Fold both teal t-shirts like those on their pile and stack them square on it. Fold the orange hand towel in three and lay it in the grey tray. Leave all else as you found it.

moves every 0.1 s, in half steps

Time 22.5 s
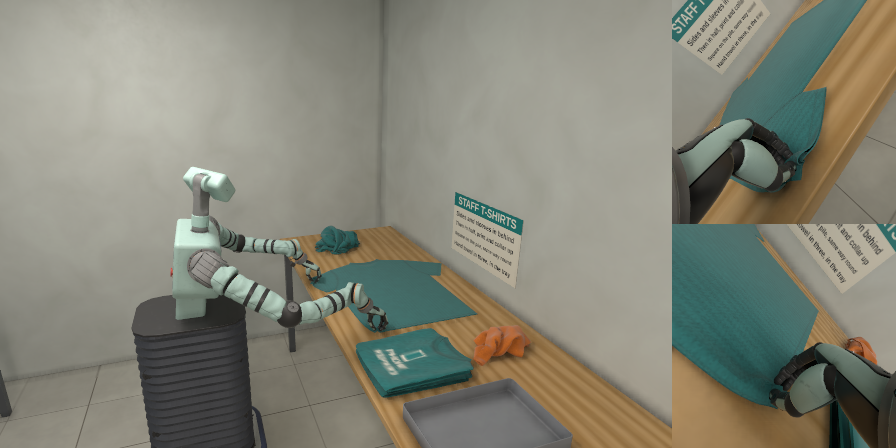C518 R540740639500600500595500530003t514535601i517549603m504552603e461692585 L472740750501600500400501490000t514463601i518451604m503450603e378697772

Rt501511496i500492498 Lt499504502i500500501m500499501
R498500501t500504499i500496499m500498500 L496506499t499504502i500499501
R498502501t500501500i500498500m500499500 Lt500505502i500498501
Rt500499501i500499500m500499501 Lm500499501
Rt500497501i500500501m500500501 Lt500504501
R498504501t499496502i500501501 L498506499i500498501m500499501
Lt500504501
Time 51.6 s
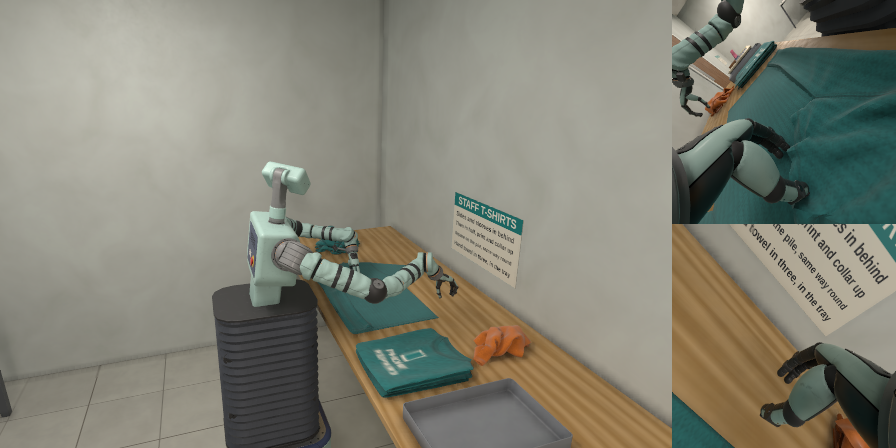C518 R615720671508600503595491530039t513514604i518565606m503565605e535685612 L523737760500600500465500594044t513489605i518432606m503433605e448689801

L548494509500494500500
L546490510501490498500
L542486511501486498500
L539476512501480498500
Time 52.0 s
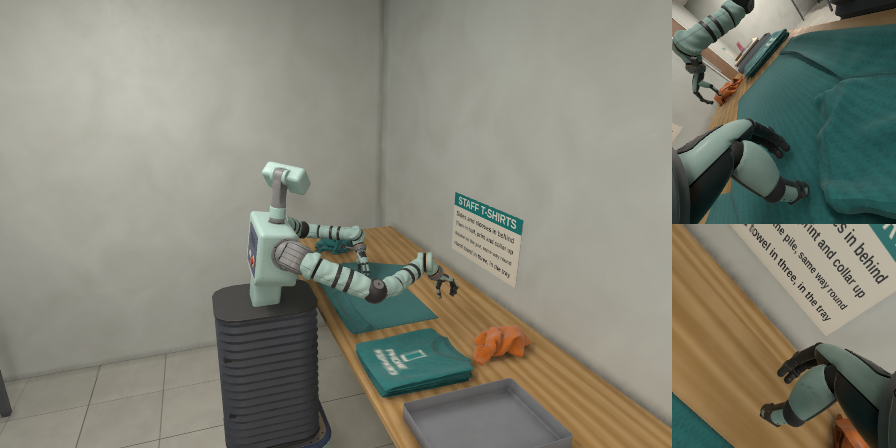C518 R615720671508600503595491530039t513514604i518565606m503565605e535685612 L534736763500600500459500591044t513489605i518432606m503433605e456689798

L536466511501476498500
L534462509500472500500
L534464511500470500500
L537466513499470498500
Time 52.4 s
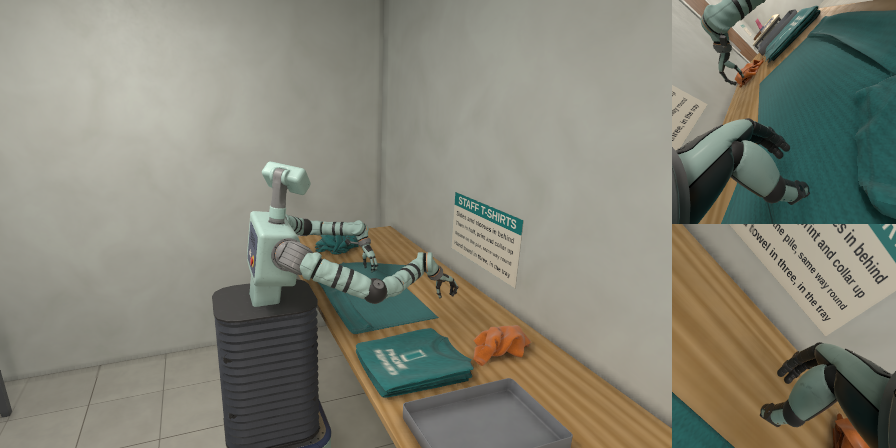C518 R615720671508600503595491530039t513514604i518565606m503565605e535685612 L543729766500600500441500581044t513489605i518432606m503433605e459685798

L536468517499468498500
R498496499 L537470521502468499500
L536472523502468499500
L534472524499466498500
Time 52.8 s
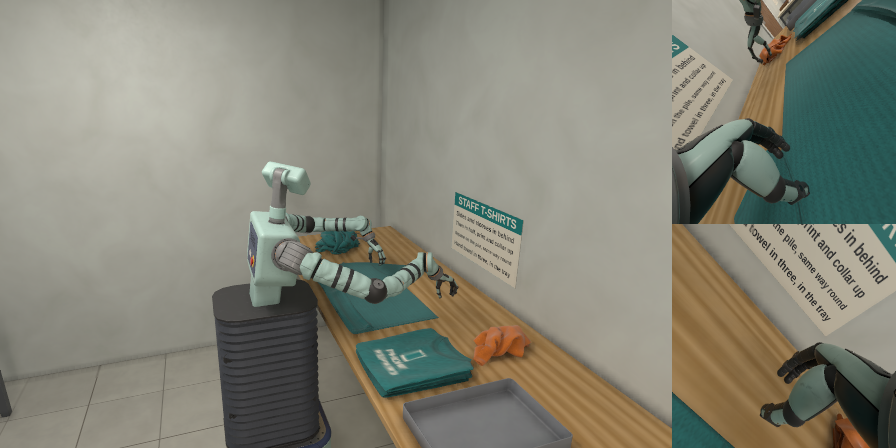C518 R615720671508600503595491530039t513514604i518565606m503565605e535685612 L551723771500600500423500564044t513489605i518432606m503433605e463681798

L532474524499466498500
L522482521502474499500
L514488513502484499500
L505492505
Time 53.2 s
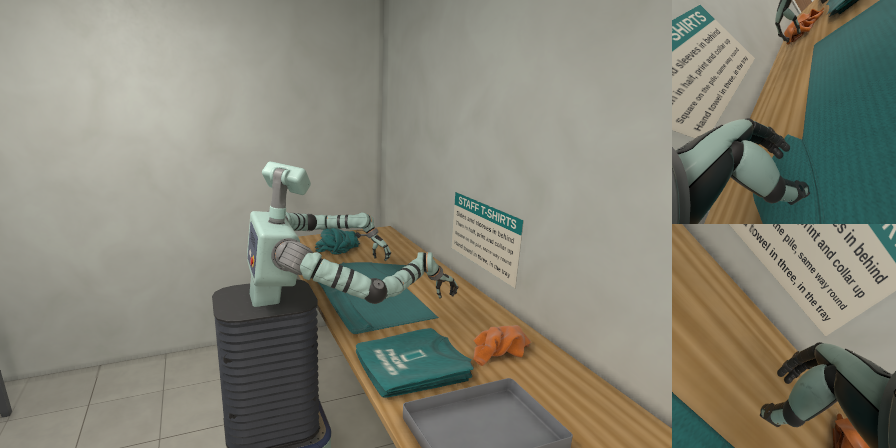C518 R615719671508600503595491530039t513514604i518565606m503565605e535685612 L557720775500600500412500547044t513489605i518432606m503433605e465679798

hold
hold
L498496499500498500500
hold
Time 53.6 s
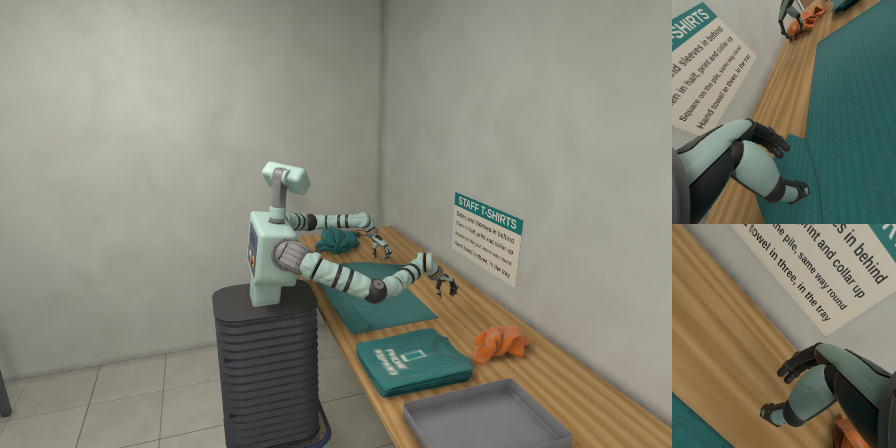C518 R615719671508600503595491530039t513514604i518565606m503565605e535685612 L557719776500600500411500546044t513489605i518432606m503433605e465679798

hold
hold
hold
L499498498
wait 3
R498504499e500512508 L498504499e505516495
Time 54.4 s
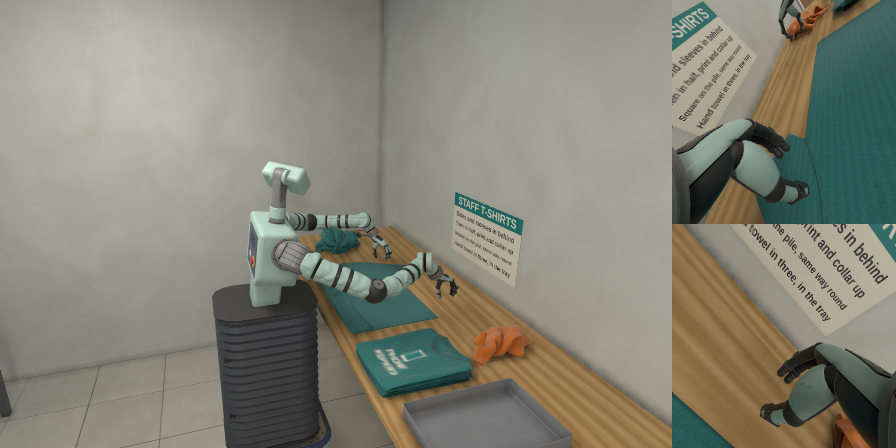C518 R615719671508600503595491530039t513514604i518565606m503565605e535685612 L557719776500600500411500546044t513489605i518432606m503433605e465679798

R498520499e498540515 L498520499e508532498
R498534499e498566517 L500534500e507542504
R500536500e500572516 L500534500e508542508
R500522500e500560516 L499520498e507530509
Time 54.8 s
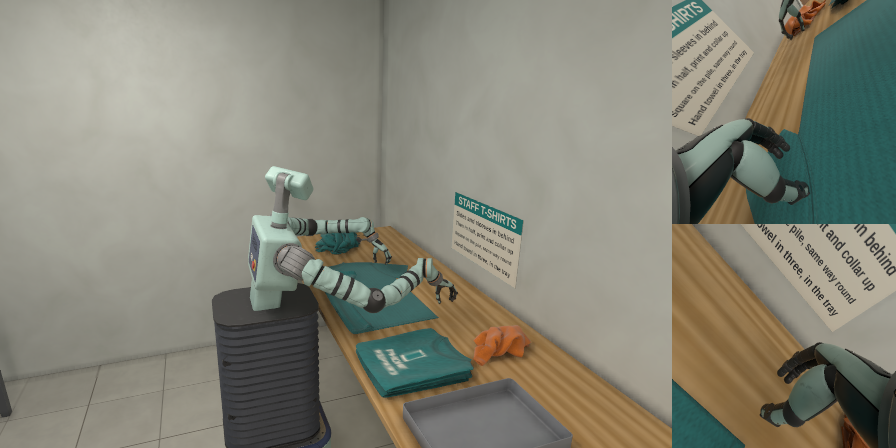C518 R615727671508600503595492530039t513514604i518565606m503565605e534697615 L558727776500600500411500546044t513489605i518432606m503433605e466687798

R498498499e498534517 L498500499
Re497510513
R493492498 L493492498
hold
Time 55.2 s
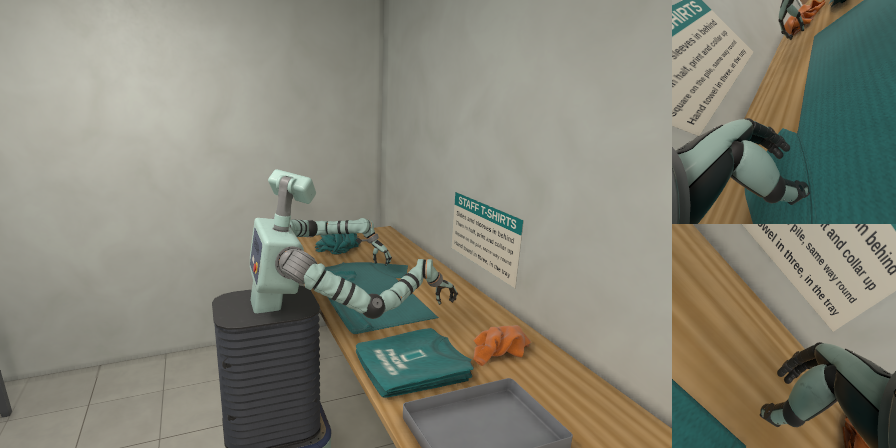C518 R615726671509600503595491530039t513514604i518565606m503565605e533702616 L557727776500600500411500546044t513489605i518432606m503433605e465688800

hold
R498500499 L510498506499494498500
R491498496499500502500t500499500i500501500 L520498513499484498500
R486498494 L528498519499474498500
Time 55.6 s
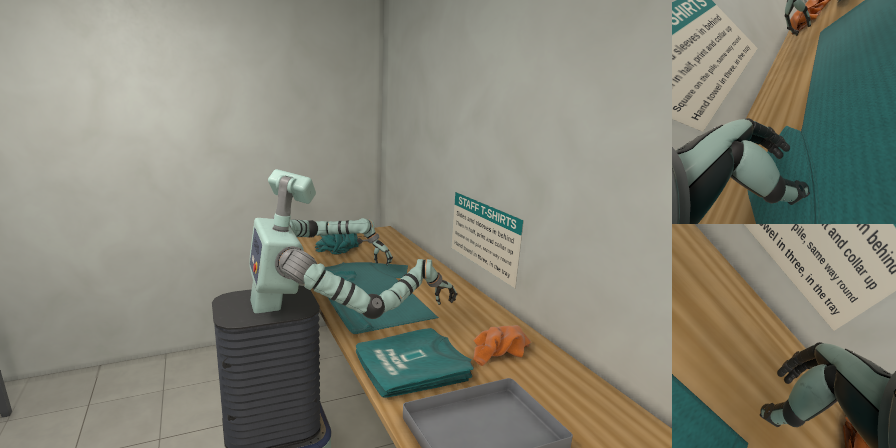C518 R615727671508600503595492530039t513514604i518565606m503565605e533702616 L559727777501600500410501543044t513489605i518432606m503433605e466688799

R481498493499500502500m500501500 L536498523499468496500
R479500493 L538498525501466496500
R479502493499500504500t500499500 L538498525501466498500t500499500i500501500
R479504491 L538500525501464498500
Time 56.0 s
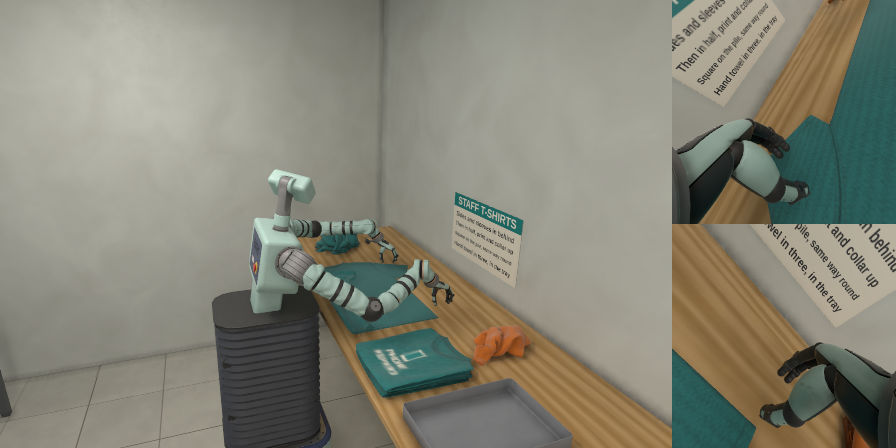C518 R610728670506600501595494530041t513513604i518566606m503566605e532704614 L568727783502600499401502517044t513489605i518433606m503433605e471688796

R479502491499500504500 L538502525501464498500
R479504491 L537504523501464498500
R477506492499500502500 L537504523501464498500
R476506494499500504500 L535504521501464498500
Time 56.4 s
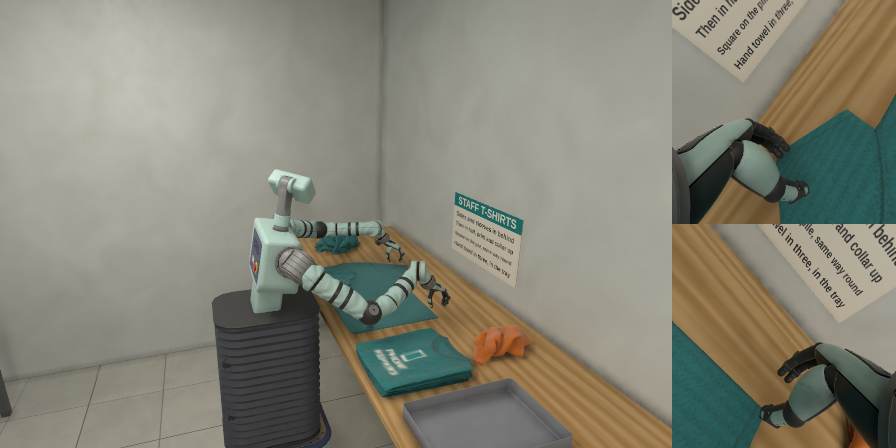C518 R606729668504600501595496530041t512512604i518566606m503566605e530707611 L577729789503600500401503489043t513488605i518433606m503433605e479687791

R475508492 L535504521502464499500
R477510492499500502500 L534508520502464499500
R477514492499500504500 L532516518500466500500
R478524494 L527526515501472502500
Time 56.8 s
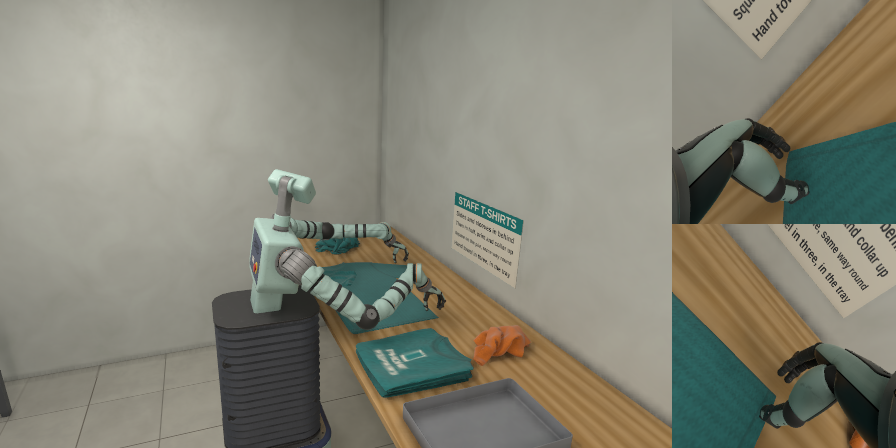C518 R601732666501600500595499530041t512512604i518566606m503566605e527710609 L585732794503600500407502464042t513488605i518433606m503433605e488686783

R482532495 L520534511502478501500
R491528496 L510530506502488499500
R495520497 L501520502
R496510499 L496508501
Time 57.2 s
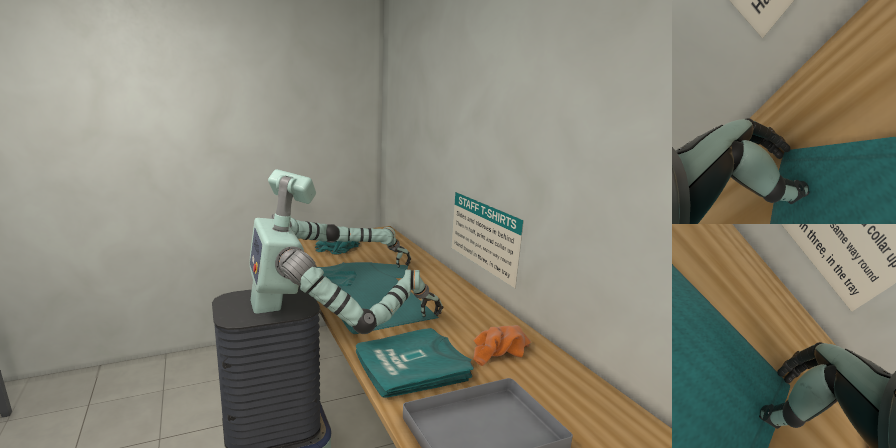C518 R599739666500600500595500530041t512512604i518566606m503566605e525713607 L589739795501600501411502454042t513488605i518433606m503433605e493687776

hold
R498498501
hold
L496498499t499500500
R498500501m500501500 L496500499
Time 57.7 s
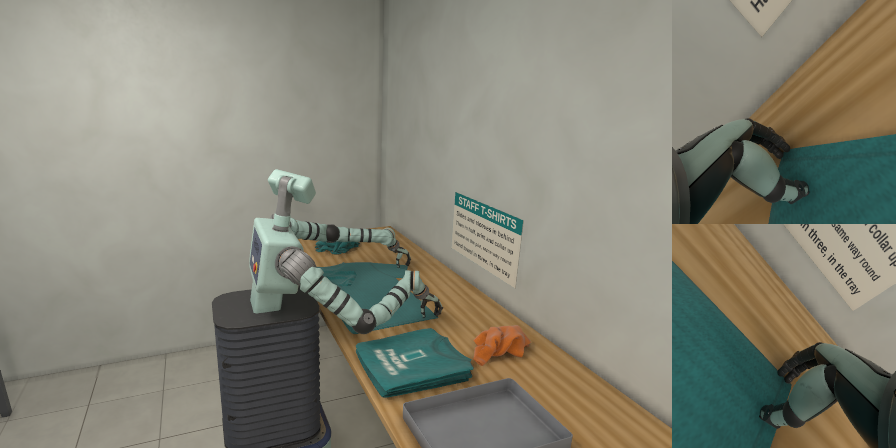C518 R599739666500600500595500530041t512512604i518566606m503566605e525713608 L588739796502600501411502454042t513488605i518433606m503433605e493687776

R498502501i500501500 L496502499
L496504499
R498504501t501502500i500499499m500498500 Lt499498500i500502500m500503500
R498504499t501507500i500495500 L495504497t500493499i500505499
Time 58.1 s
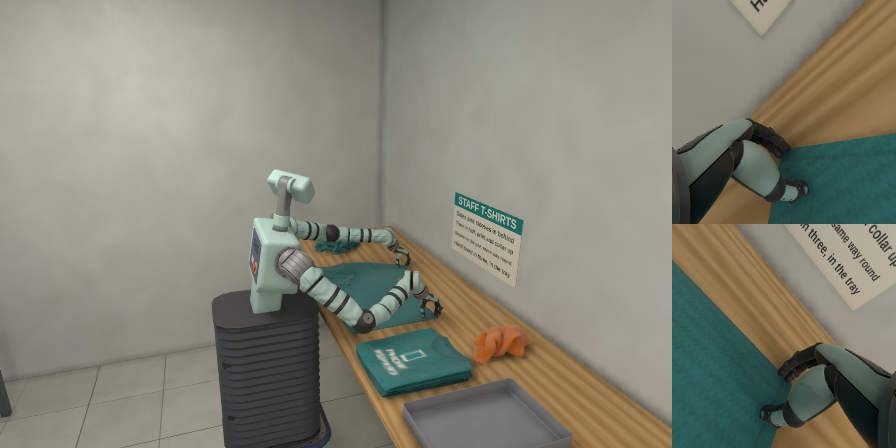C518 R598739666500600500595500530041t512513604i518566605m503567605e525713608 L588739796502600501411502454041t513487605i518433606m503433605e493687775

R496504499t501515498i500490499m500495499 Lt500485497i500510498m500505499
R496504499t502521496i500486498m500493499 L493504498t501478495i500514497m500507498
R496504499t502520495i500487497m500492498 L493504498t501481496i500512498m500507499
R495502497t501514496i499490497m500493499 L493502498t501486496i500509498m500506499
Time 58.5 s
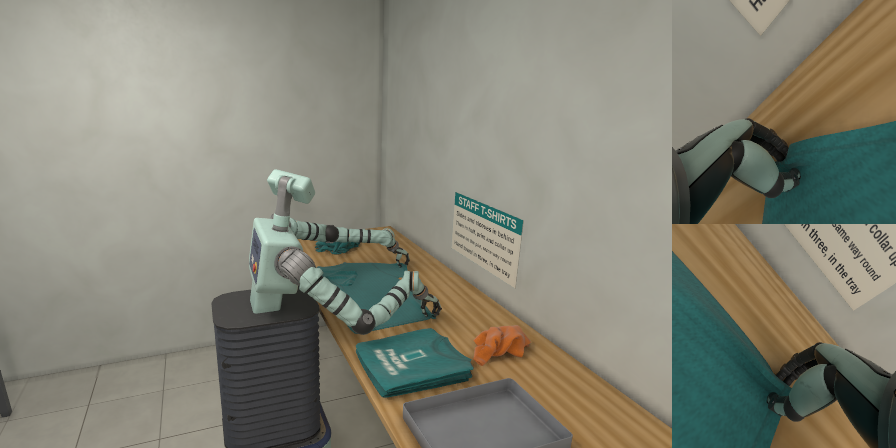C518 R598740666500600500595500530014t514530601i518554604m503559604e524713607 L587740795502600501411502454014t513470601i518447603m503441604e492688777

R493500498t500508498i499493499m500494500 L493500496t501492498i500507499m500506500
R491500498t500503500i500496500 L491500496t500496500i500504500
R493502496t500504499i500496499m500497500 Lt500497500i500504500m500504500
R493502496t500503500i500496499m500497500 L493502496t500498500m500503500
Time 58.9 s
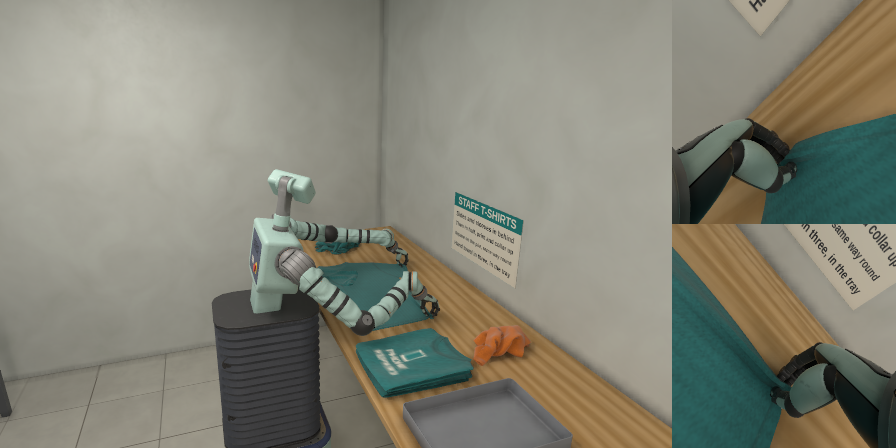C518 R597740665500600500595499530005t514534601i517550603m503554603e523714607 L587740795502600501411502454003t514464601i518451603m503446604e491688778

Rm500497500 L493504496t500499500m500503500
R495502497t500504499i500496499m500497500 L493504496i499502500
R493502498t500506498i500494499m500496500 L491504498t500498500i499503500
R493504498t500508497i500492498m500496500 L491504498t501492497i499507498m500503499
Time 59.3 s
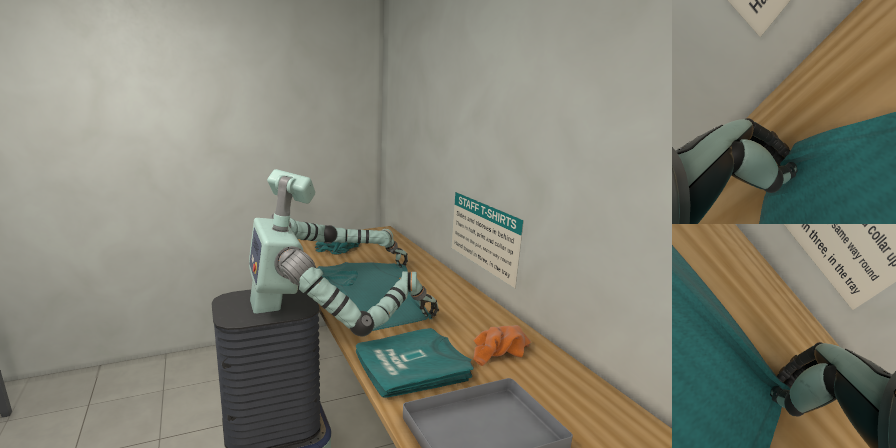C518 R596740665501600500595499530002t514535601i517549603m503552603e523714606 L586740794502600501411503455002t514465601i517451603m503449604e490689779

R493504498t501509496m500496499 L491504498t501490497i500508498m500504499
R493504498t501510496i500491497m500496499 L491504496t501490496i500509497m500504499
R493504496t501511496m500496499
L493506496t501489496i500510497m500503500
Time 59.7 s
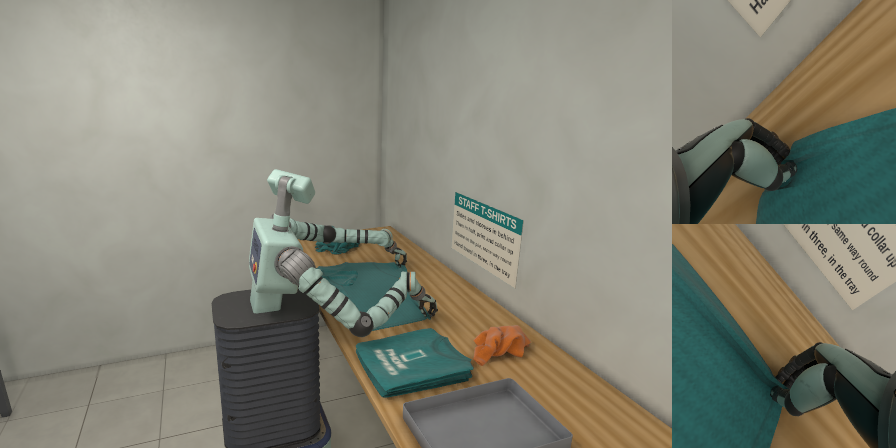C518 R595740665501600500595499530001t514535601i518548604m503550604e522715605 L585740794502600501411503454000t514464601i517452604m503451603e489689780

R495504497i499491497m500495499 L493506496
R493504498t501511496i499490497 L493504496m500504499
R493504498 L493506496t501488495i499511496
Rt501512495i499489496m501495498
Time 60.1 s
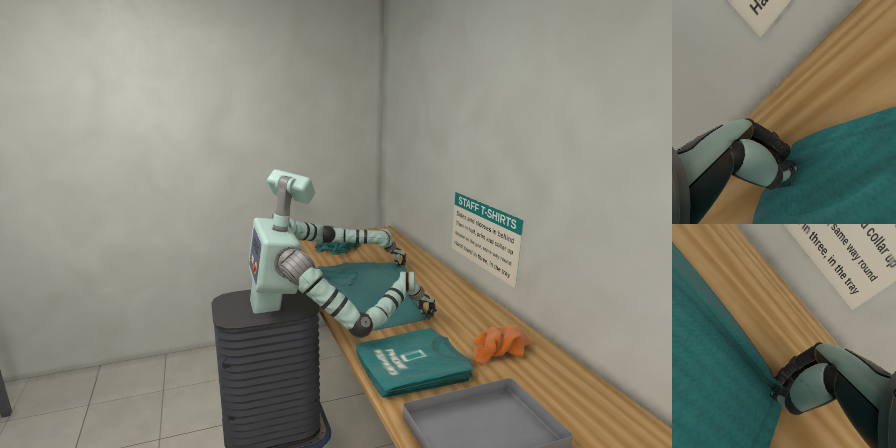C518 R594740665501600500595499530001t514535602i518548604m503549604e522715605 L584740793502600501411503454000t514464602i518452604m503452604e488690781

R497504497t501513495 Li499512496m501504499
L496504499
Lt501487495
Lt501486494m500504498
Rm500494498 Li498512495
hold
Rt501513494 Lm500504498
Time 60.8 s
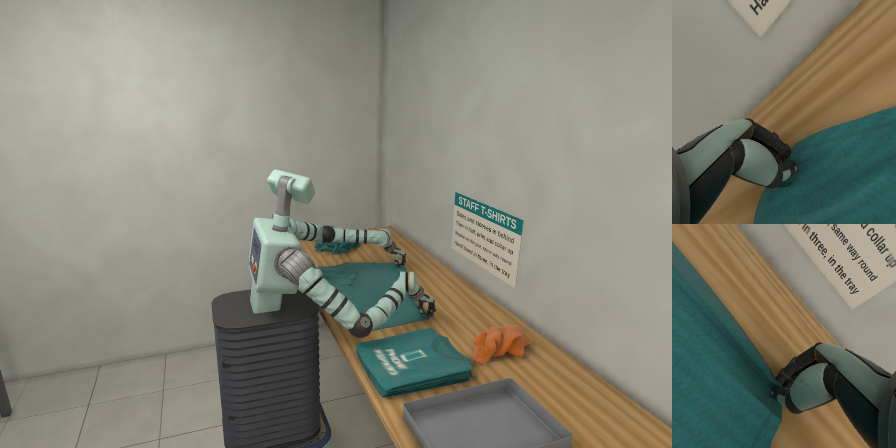C518 R594740664500600501595499531001t514535602i517548604m504549604e522715605 L584740793502600501411503454000t514464603i518452605m503453604e488690781

Ri500488496
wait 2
R498500499t501514494i499488495 L496498499
R498494499498502501500 L493486498
R497486497499502498500t501515494m500494498 L489470497
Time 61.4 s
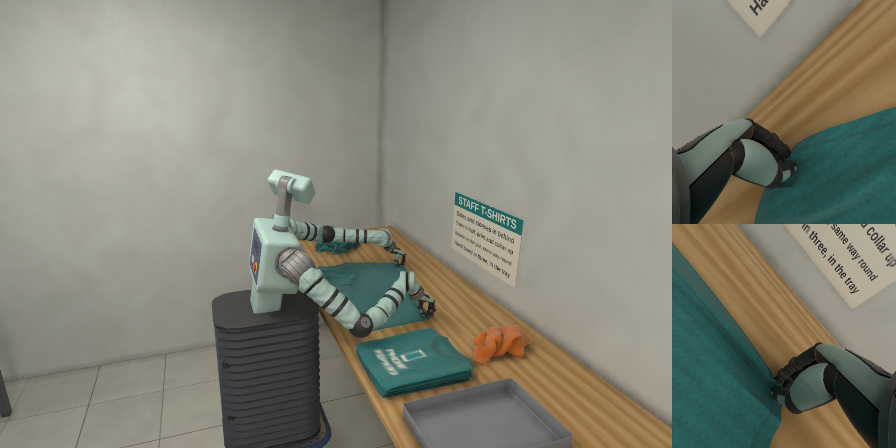C518 R594739664500600500595500530001t514535603i518547605m504549604e522715605 L584739793502600501411502454000t514464603i518452605m503453604e487690782

R495476497501500496500 L484454496
R493474496501500496500 L480446495501502498500
R493476496501500496500i499488495 L477448492
R493480498501500496500 L475452492500502500500
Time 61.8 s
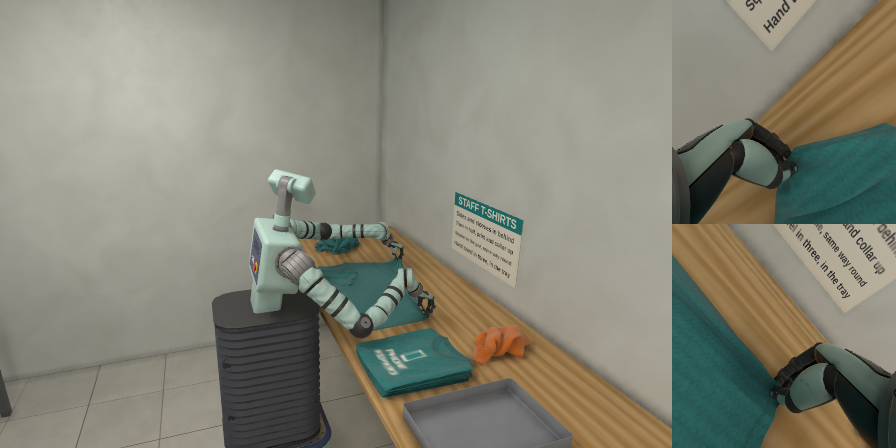C518 R593735664503600501595497530000t514535603i518547605m503548605e522715604 L580729792503600502411504455000t514464603i518452605m503453604e483687788

R493484498 L475454492499502498500
R491488498501500498500m500494497 L471456492501504498500
R491488498501500496500i499487495 L468458490
R491488496501500496500 L466458489499502498500
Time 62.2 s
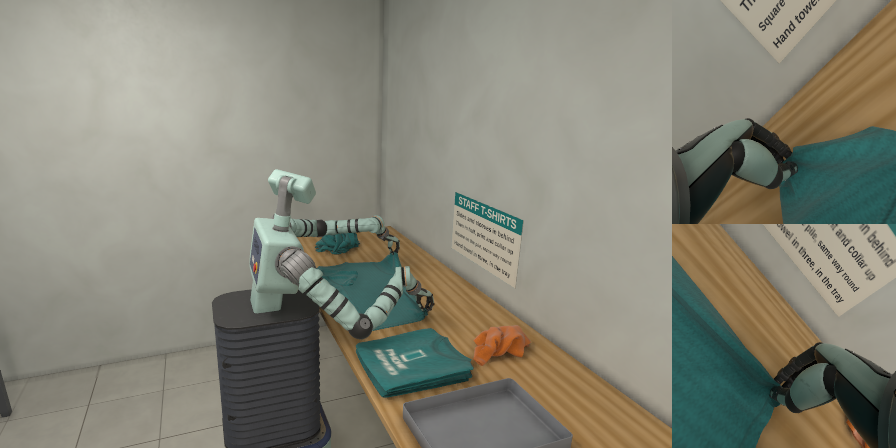C518 R592732664506600501595494530000t514535603i518547605m503548605e521715602 L574719791505600503410505457000t514464603i518452605m503454604e478685793

R490488494501500498500t501516493 L463458487499504498500
R489488497501500498500m501494497 L461462488501504498500
R489490497501500496500 L461466488501504498500
R489488497501500496500 L459466486501504498500
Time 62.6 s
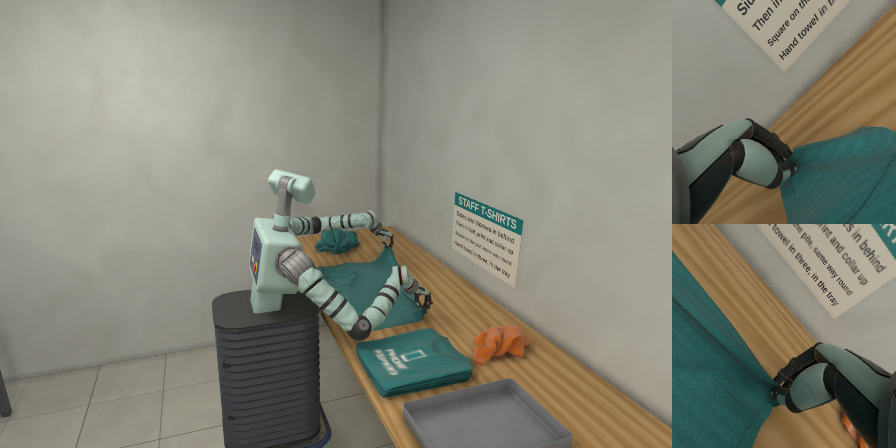C518 R590730663509600502595491530000t514535603i518547605m503548605e520716601 L566711788507600504409508460000t514464603i518452605m503454604e471682798

R488488495503500495500 L457468487501504498500
R488490495502500493500 L457470487499504496500
R486490495 L457472487501504496500
R486490495501500496500 L455474486501504498500e468480519
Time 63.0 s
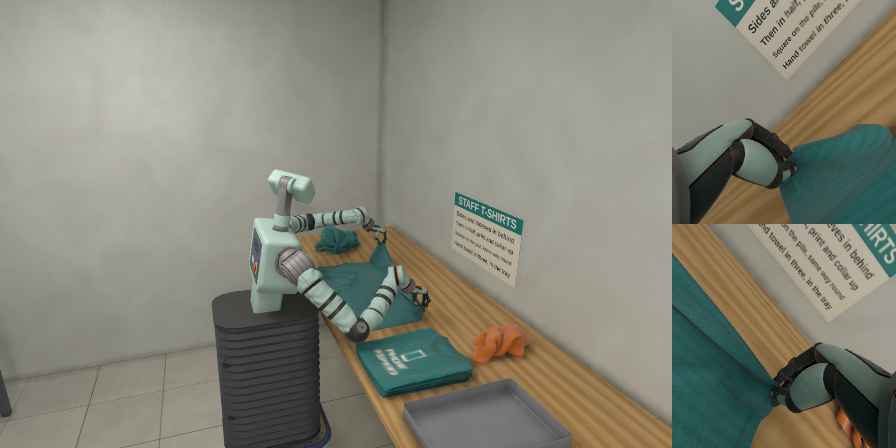C518 R587728662513599503595487529000t514535603i518547605m503548605e518717599 L557705785511599505408512463000t514464603i518452605m503454604e463680803

R486492495502500493500 L453476486501504498500
R484494494502500493500 L452480484501504496500
R483492492503500495500 L452480482501504496500
R487494491503500497500 L460482484
